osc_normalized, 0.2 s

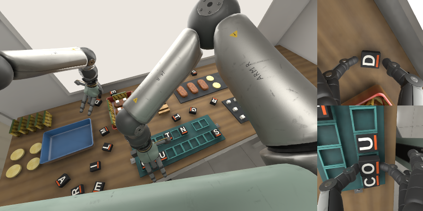R 267 -1 49, -11 -16 -98, -96 -24 15, 35, tips 0 -28 144, 23 79 145, 0 25 146, -23 77 146. L 647 302 37, 6 23 -97, 91 -41 -4, 47, tips 0 34 145, 23 -103 129, 0 -31 147, -23 -103 129. Base. Camera 129 -8 638, 58 -8 -81, -13 -99 0

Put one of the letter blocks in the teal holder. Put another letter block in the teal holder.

[0.008, 0.005, -0.023, 0.000, 0.000, 0.000, 0.69, 0.000, 0.000, 0.000, 0.000, 0.000, 0.000, 0.000, 0.000, 0.000, 0.000, 0.000, 0.000, 0.002, 0.001, -0.045, 0.000, 0.000, 0.000, 0.54, 0.000, -0.035, -0.012, 0.000, 0.028, 0.017, 0.000, 0.082, -0.025, 0.000, 0.012, 0.012, 0.000, 0.000, 0.000]
